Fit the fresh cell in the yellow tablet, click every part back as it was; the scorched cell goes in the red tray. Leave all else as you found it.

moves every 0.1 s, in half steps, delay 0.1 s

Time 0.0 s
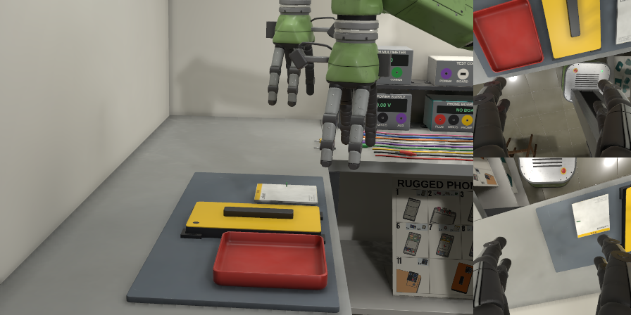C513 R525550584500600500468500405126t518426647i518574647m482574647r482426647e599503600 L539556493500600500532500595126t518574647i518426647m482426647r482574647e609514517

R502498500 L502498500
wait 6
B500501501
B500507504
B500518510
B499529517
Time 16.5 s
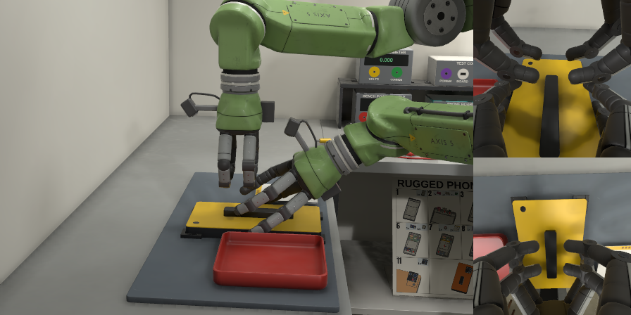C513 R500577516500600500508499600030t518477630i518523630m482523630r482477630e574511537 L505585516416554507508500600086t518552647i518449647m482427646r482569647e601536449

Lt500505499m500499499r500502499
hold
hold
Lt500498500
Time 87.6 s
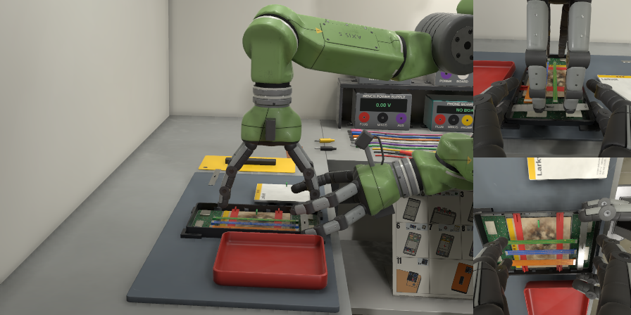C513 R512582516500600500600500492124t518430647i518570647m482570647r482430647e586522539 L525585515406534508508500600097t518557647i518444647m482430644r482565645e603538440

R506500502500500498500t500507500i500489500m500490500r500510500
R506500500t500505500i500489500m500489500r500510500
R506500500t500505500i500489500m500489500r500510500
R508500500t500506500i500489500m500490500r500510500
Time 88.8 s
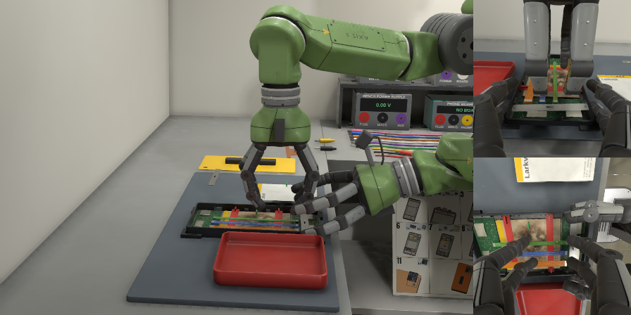C513 R517582516503600501600497492049t518462647i518527647m482528647r482471647e588522540 L525585515406534508508500600097t518557647i518444647m482430644r482565645e603538440

R508502502t500513499i500488499m500487499r500514499
R508502502t500512500i500494500m500494500r500506500
R508502500500498498500t500511500i500495500m500495500r500505500
R508500500t500511500m500497500r500504500
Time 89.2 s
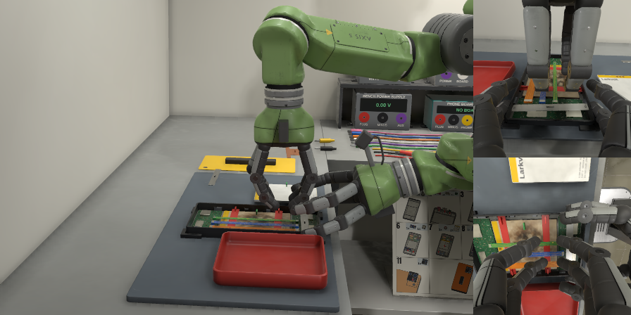C513 R518582516504600501600497492019t518478646i518513646m482514647r482486647e589522540 L525585515406534508508500600097t518557647i518444647m482430644r482565645e603538440

R508502502500500498500t500502499i500494498m500493498r500507498
R508502502t500501500i500499500m500499500r500502500
R508502502500500498500t500501500i500499500m500499500r500501500
R508502502t500507498i500493497m500493497r500507497
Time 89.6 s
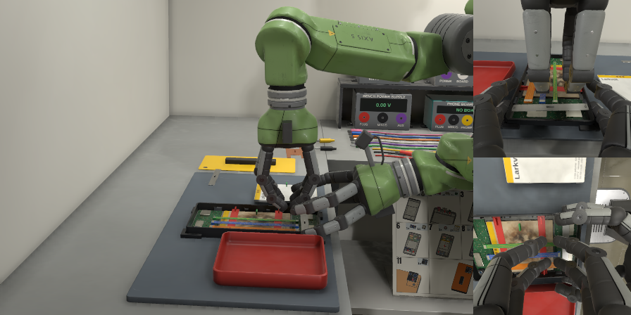C513 R520582516505600501600495492008t518485646i518509646m482509646r482491646e590522540 L525585515406534508508500600097t518557647i518444647m482430644r482565645e603538440

R508502502500500498500t500501500i500501500m500501500r500499500
R508502502500500498500t500501500i500499500m500499500r500501500
R508502502t500504499i500494498m500492497r500508497
R508502500500500498500t500499500i500501500m500500501r500500501
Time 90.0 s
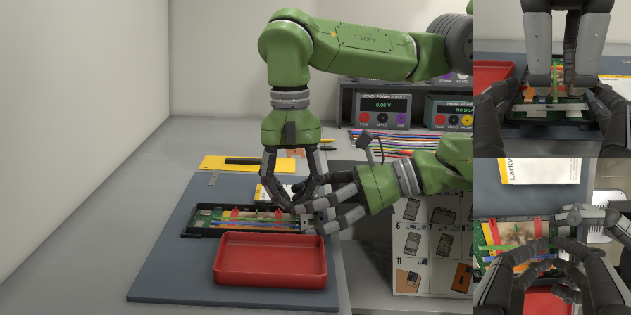C513 R522583516506600501600494493003t518489646i518508645m482508646r482492646e591522540 L525585515406534508508500600097t518557647i518444647m482430644r482565645e603538440

R508500500t500499501i500505501m500504501r500496501
R508502502500500498500i500505502m500504501
R506502502
R506502502i500501501
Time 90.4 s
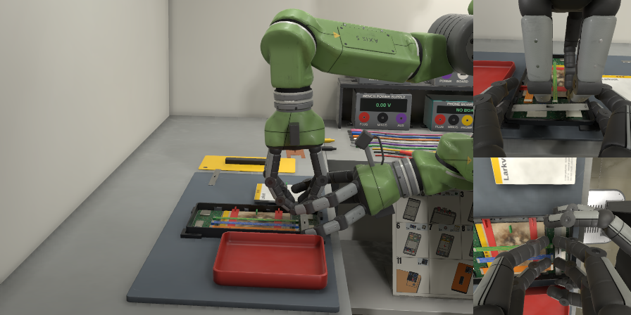C513 R523583516507600502599493493004t518489646i518509646m482509646r482490646e591523541 L525585515406534508508500600097t518557647i518444647m482430644r482565645e603538440

R506502502500500498500
R508502502
R506502502
R506502502
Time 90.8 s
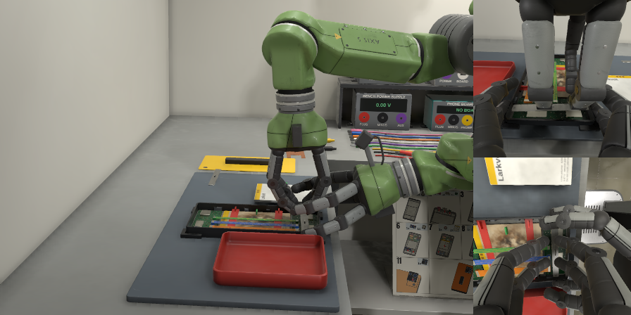C513 R525584517508600502599492493005t518489646i518510647m482510646r482489646e592523541 L525585515406534508508500600097t518557647i518444647m482430644r482565645e603538440

R506502502500498498500
R506502502
R506504502
R506502502
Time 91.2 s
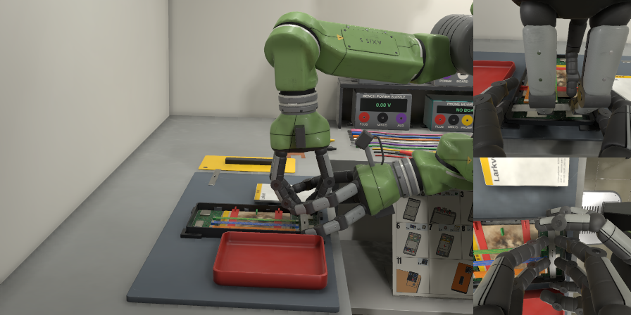C513 R526584517509600502599491493005t518489646i518510647m482510646r482489646e593523541 L525585515406534508508500600097t518557647i518444647m482430644r482565645e603538440

R504502502
hold
hold
hold
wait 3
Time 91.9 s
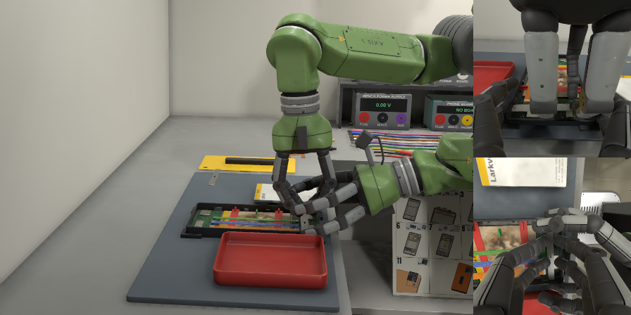C513 R527585517509600502599491493005t518489646i518510647m482510646r482489646e594523541 L525585515406534508508500600097t518557647i518444647m482430644r482565645e603538440

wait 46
R498506502500500498500
R498512502502500498500
R498516502
R498514502
hold
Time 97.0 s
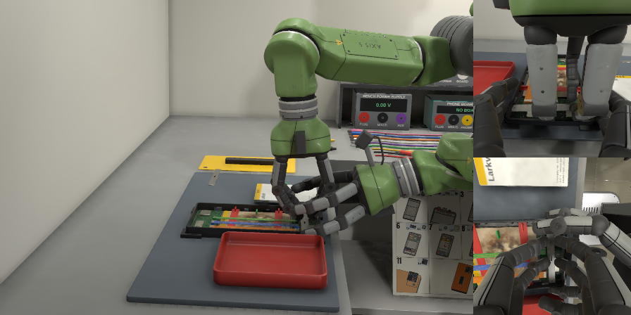C513 R526587517510599503599490493005t518489646i518510647m482510646r482489646e593523541 L525585515406534508508500600097t518557647i518444647m482430644r482565645e603538440

R500502500
hold
hold
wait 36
R500502502t500502500i500497500m500498500r500502500
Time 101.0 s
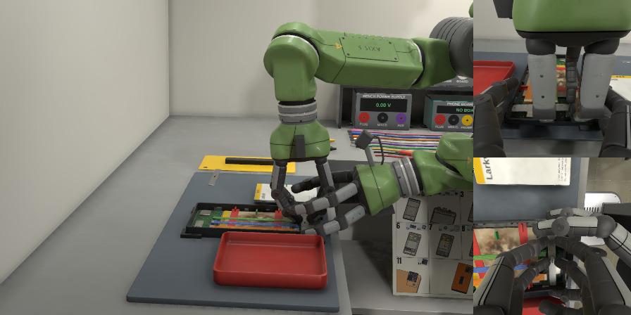C513 R526588517510599503599490493005t518489646i518510647m482510646r482489646e592524541 L525585515406534508508500600097t518557647i518444647m482430644r482565645e603538440

Rt500505500i500495500m500495500r500504500
Ri500495500r500504500
Rt500499500i500500499m500495500r500499500
Rt500504498i500492496m500493497r500507497
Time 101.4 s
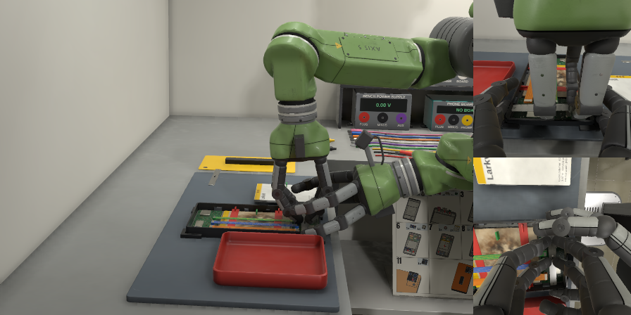C513 R526588517510599503599490493000t518493647i518508647m482508647r482492647e592524541 L525585515406534508508500600097t518557647i518444647m482430644r482565645e603538440

Rt500505497i500491495m500492495r500508496
Ri500491496m500492495r500509496
Rt500505498i500490496m500491496r500510496
R500500500t500506497i500489495m500489495r500511495
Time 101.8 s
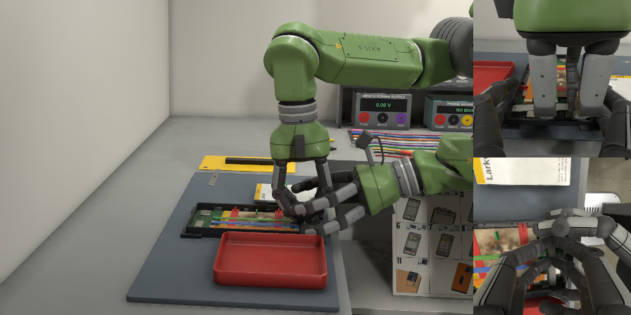C513 R526588517510599503599490493000t518493646i518506646m482507646r482492646e592524541 L525585515406533508508500600097t518557647i518444647m482430644r482565645e603538440

R500496500t500507497i500487494m500488494r500513494
R500492502t500508497i500486494m500487494r500514494
R500490502t500509496i500485493m500486493r500515493
R500488500t500510495i500484492m500484492r500517492
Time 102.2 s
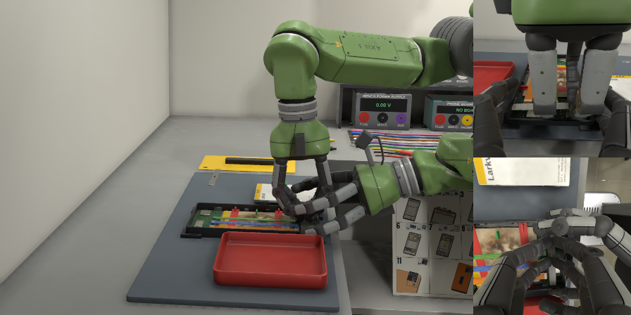C513 R526587517510599503599490493000t518493646i518506646m482506646r482492646e592524541 L525585515406534508508500600097t518557647i518444647m482430644r482565645e603538440

R500486500t500511494i500482491m500483491r500518491
R500486502t500512494i500481490m500482490r500519490
R500488502
hold
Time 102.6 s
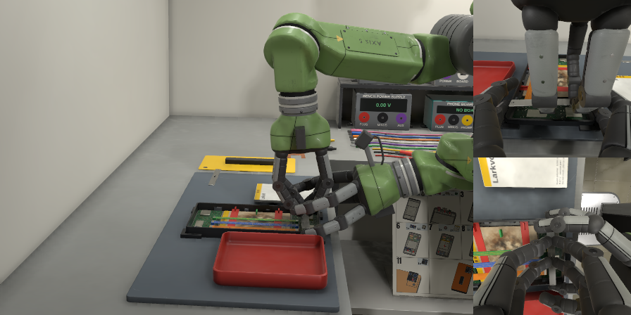C513 R526584517510599503599490493000t518494646i518506646m482506646r482492646e593523541 L525585515406534508508500600097t518557647i518444647m482430644r482565645e603538440

R500498500
hold
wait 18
R478498504 L500496504t500505500i500494500m500550502r500454501
R450494509 L502488506t500511500i500488500m500545506r500460505
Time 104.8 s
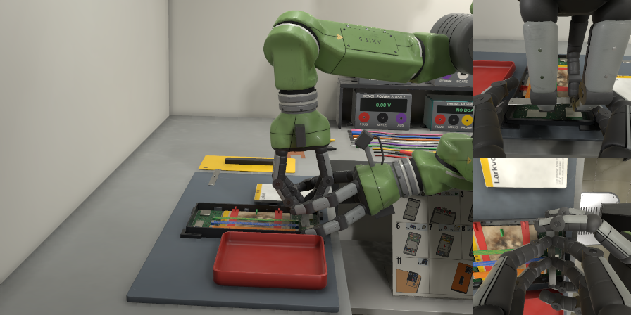C513 R526584517510599503599490493000t518494646i518506646m482506646r482492646e592522541 L525585515406534508508500600097t518557647i518444647m482430644r482565645e603538440

R425486522498500504500 L502482508t500515500i500484500m500538510r500467509
R419480540498502508500 L502478508t500512500m500535510r500471509
R448484573498502510500 L500482510m500533509r500473507
R484490602498502512500 Lm500532508r500475506
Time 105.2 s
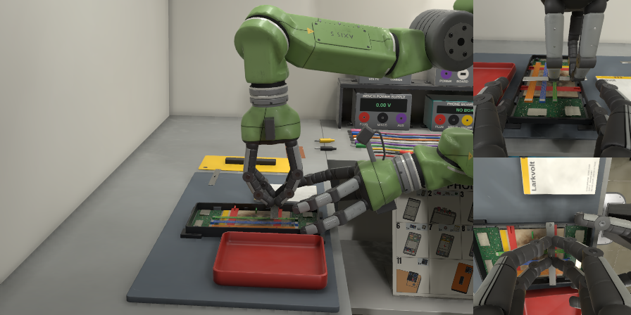C513 R512581522508600502599492493000t518494646i518506646m482506646r482492646e582520540 L526583515406534508509500600126t518572647i518427647m482429648r482565649e604538439

R501498618498502510500 L498496506m500522505r500481504
R501500620500502508500 Lm500481496r500512498
R493502620 Lm500471493r500527494
R485502618502500502500 Lm500474492r500527492
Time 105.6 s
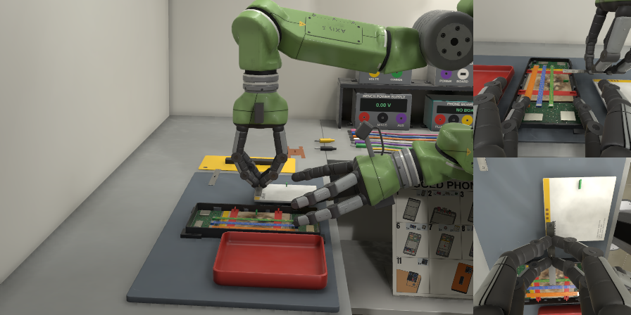C513 R509580545501600499600499491000t518494646i518506646m482506646r482492646e585521546 L526582516406534508508500600126t518574647i518426647m482452655r482546655e603538440

R481502616 Lr500519493
R479504616 Lr500509496
R479504616
R482504610
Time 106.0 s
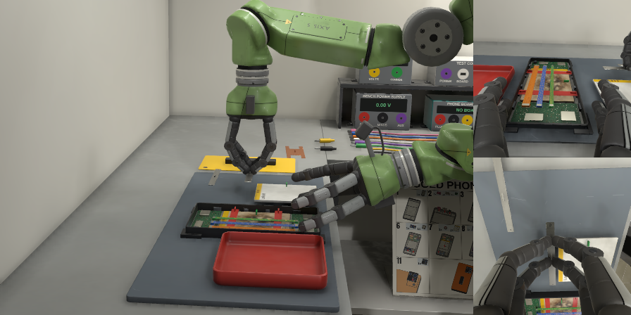C513 R505581569501600499600499492000t518494646i518506646m482506646r482492646e580520553 L526582516406534508508500600126t518574647i518426647m482427647r482573647e603538440

R484514590
R489526566
R495532534e486498516
R500530510e494502506
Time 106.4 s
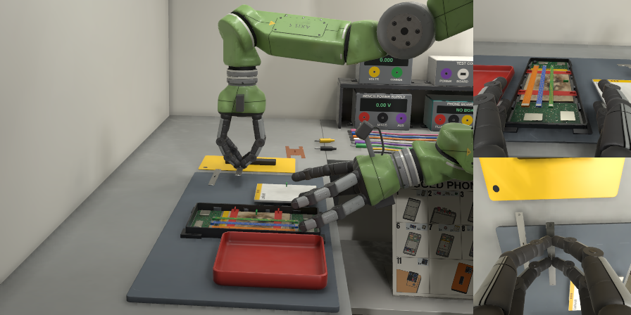C513 R501585589501600499600499491000t518494646i518506646m482506646r482492646e573518561 L526582516406534508508500600126t518574647i518426647m482426647r482574647e603538440

R502520498e500504500
R502512496
R500504498
R500504498
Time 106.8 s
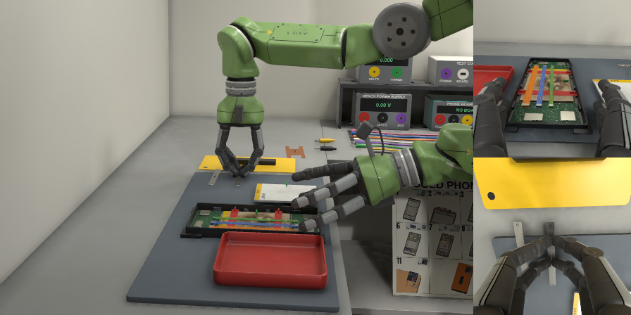C513 R501590590501600500600499492000t518494646i518506646m482506646r482492646e572518562 L526582516406534508508500600126t518574647i518426647m482426647r482574647e603538440

hold
hold
Rt500509495i500483492m500484492r500517492 L488502498
R502500498t500500498i500495496m500496496r500506496 L474504497
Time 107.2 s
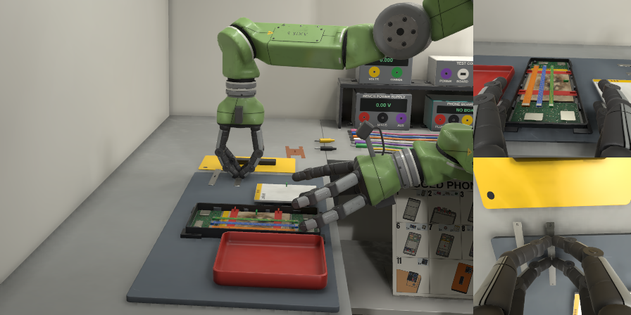C513 R501590590500600500600500492000t518494646i518506646m482506646r482492646e572518562 L526582516406533508508500600126t518574647i518426647m482426647r482574647e603538440

Rt500490501i500509500m500509500r500493500 L472504497
Rt500487501i500514501m500514501r500488501 L478502496
Ri500515502m500515502r500487502 L490500496
Rt500491501i500508501m500510501r500488501
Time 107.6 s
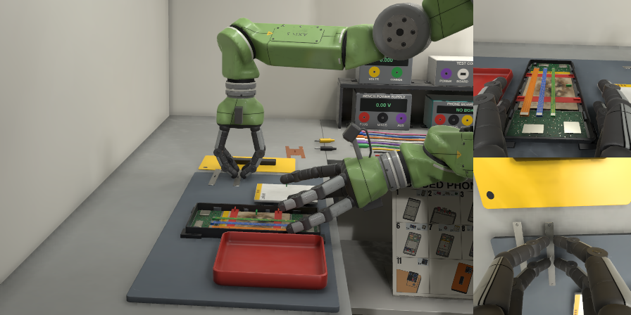C513 R501590590501600500600499491010t518487646i518512646m482512646r482488646e572519562 L520583515406534508508500600126t518574647i518426647m482426647r482574647e604538441

Rt500495501i500505501m500507501r500491501
R502500500t500499500i500503500
R502496500
R502492500t500504499i500494499m500495499r500504499
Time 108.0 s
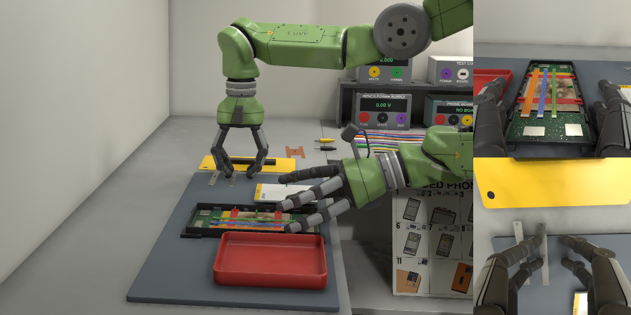C513 R501590590500600500600500492026t518479647i518520647m482521647r482478646e572518562 L520583515406534508508500600126t518574647i518426647m482426647r482574647e604538441

R500484498t500509497i500485495m500486495r500514495
R502482498t500513495i500479492m500479492r500522492
R502486498t500497501i500505501m500503501r500498501
hold
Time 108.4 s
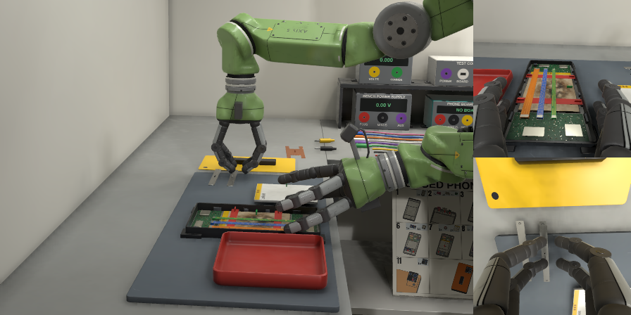C513 R501587590500600500600500491004t518488644i518508642m482510643r482489642e572518561 L520583515406534508508500600126t518574647i518426647m482426647r482574647e604538441

hold
Rr500495502
Ri500502501
hold
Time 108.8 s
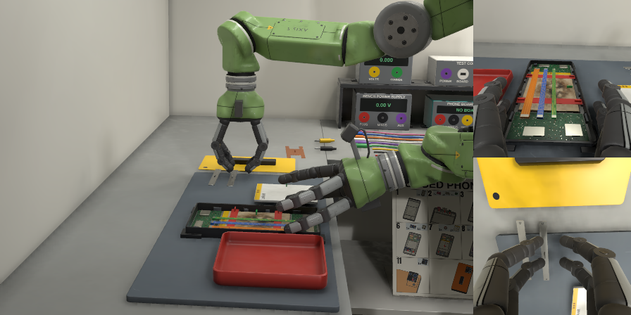C513 R501587590501600500600499491023t518480646i518519646m482519646r482480646e572518561 L520583515406534508508500600126t518574647i518426647m482426647r482574647e604538441

hold
R504498496
hold
hold
hold
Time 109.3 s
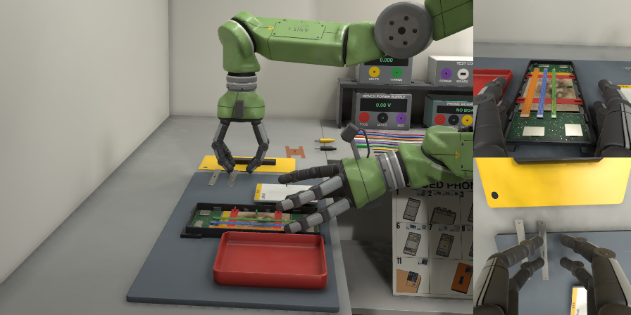C513 R501587590501600500600499491024t518480646i518520647m482519646r482480647e573518561 L520583515406534508508500600126t518574647i518426647m482426647r482574647e604538441

R500490500
R500484498
R502480498
R504484498
R502486500
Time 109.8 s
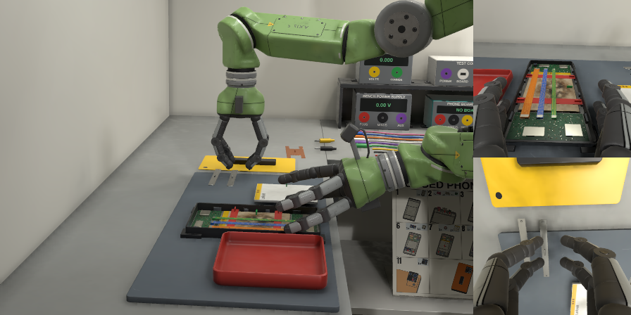C513 R501584590500600500600500492024t518480646i518520647m482519646r482480647e573517561 L520583515406534508508500600126t518574647i518426647m482426647r482574647e604538441

R502490500
hold
hold
hold
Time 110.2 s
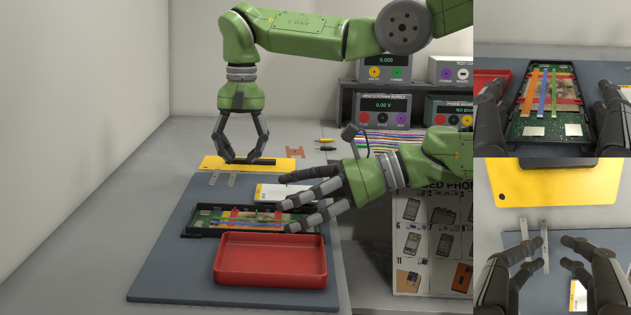C513 R501582590501600500600499491024t518480646i518520647m482519646r482480647e573517561 L520583515406534508508500600126t518574647i518426647m482426647r482574647e604538441

Rt500497501i500503501m500503501r500498501
Rt500484505i500515504m500516505r500485504
Rt500466505i500532504m500533505r500468504
Rt500458500i500545499m500546499r500455499
Rt500464495
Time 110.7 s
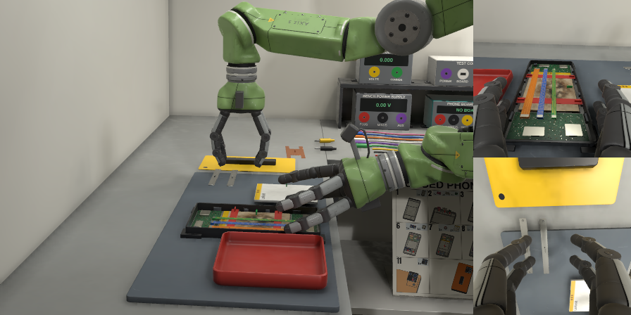C513 R501582590501600500600499491072t518455652i518543651m482543652r482457652e573517561 L520583515406534508508500600126t518574647i518426647m482426647r482574647e604538441

Ri500523495m500523495r500477495
Ri500511497r500489497
hold
Rt500498500
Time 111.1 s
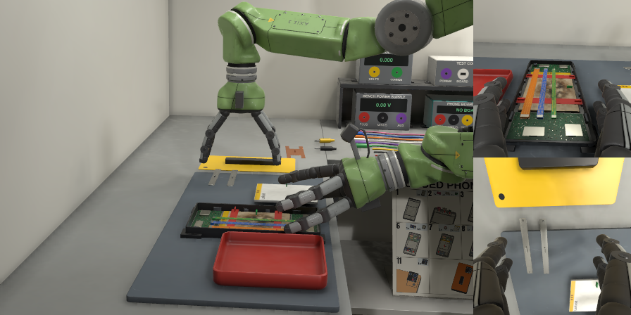C513 R501583590501600500600499491126t518427647i518573647m482573647r482427647e573517561 L520583515406534508508500600126t518574647i518426647m482426647r482574647e604538441

R502498496t500504500i500498500m500498500r500502500 Lt500497500i500502500m500502500r500498500
R500494482500494500500t500515500i500492500m500492500r500508500 L502498500t500492500i500508500m500508500r500492500
R499492466500486500500t500512500i500488500m500489500r500512500 Lt500488500i500511500m500512500r500488500
R499492454500472500500t500509500i500489500m500489500r500511500 Lt500490500i500511500m500499500r500489500
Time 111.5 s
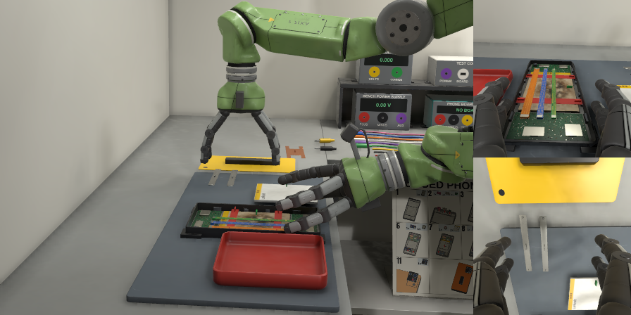C513 R501582588501600500600499494115t518436647i518568647m482568647r482433647e573517561 L520583515406534508508500600120t518568647i518432647m482431647r482568647e604538441

R499496452500458502500t500505500i500489500m500490500r500511500 Lt500492500i500509500r500491500
R499500452500452500500t500504500i500489500m500490500r500511500 Lt500494500i500504500r500496500
R499502452500452500500t500504500i500489500m500490500r500511500 Lt500499500i500499500m500502500r500499500
R499504452498452500500t500506500i500489500m500490500r500511500 Lt500495502i500517501m500522504r500482501
